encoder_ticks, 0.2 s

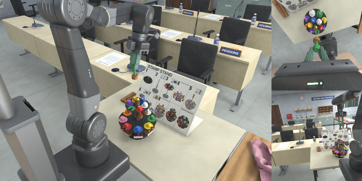R joints -15 6 89 6 97 28, 366 42 429, -23 5 -97, -22 -98 0, 24. Torso joints 524. Base. Camera -223 -562 850, 59 59 -55, 70 -71 -2
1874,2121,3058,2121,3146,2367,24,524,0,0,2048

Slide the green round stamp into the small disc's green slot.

1837,2062,3176,2114,3096,2338,0,523,0,0,2048
